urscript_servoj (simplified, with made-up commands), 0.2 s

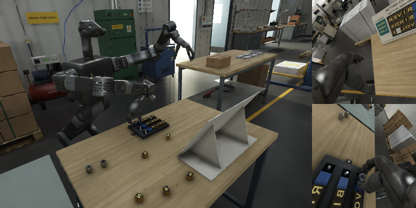R joints 100 8 -108 88 111 -107 -157, 394 -63 44, 0 0 -100, -57 -82 0, 30, tips 15 25 124, 23 69 125, 6 69 126, -10 41 66, -21 39 60. L joints 105 52 -56 86 73 -100 27, 540 339 356, 0 0 -100, -100 1 0, 96, tips 15 12 123, 21 -106 124, 4 -106 125, -13 -107 122, -28 -104 102. Torso joints 245. Base. Camera 980 -852 612, -44 79 -42, 88 47 -4
right: servoj([1.7503, 0.1393, -1.8891, 1.5349, 1.9301, -1.8682, -2.7361])
right: rq_move(176)
right: set_thumb([0.015, 0.025, 0.124])
right: set_index([0.023, 0.069, 0.125])
right: set_middle([0.006, 0.069, 0.126])
right: set_ring([-0.010, 0.041, 0.066])
right: set_little([-0.021, 0.039, 0.060])
left: servoj([1.8242, 0.9125, -0.9764, 1.4999, 1.2690, -1.7454, 0.4656])
left: rq_move(0)
left: set_thumb([0.015, 0.012, 0.123])
left: set_index([0.021, -0.106, 0.124])
left: set_middle([0.004, -0.106, 0.125])
left: set_ring([-0.013, -0.107, 0.122])
left: set_little([-0.028, -0.104, 0.102])
set_torso([0.245])
set_base([0.000, 0.000, 0.0000])

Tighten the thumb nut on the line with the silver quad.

right: servoj([1.7494, 0.1390, -1.8897, 1.5340, 1.9292, -1.8672, -2.7351])
right: rq_move(202)
right: set_thumb([0.015, 0.029, 0.124])
right: set_index([0.023, 0.065, 0.125])
right: set_middle([0.006, 0.064, 0.126])
right: set_little([-0.021, 0.039, 0.059])
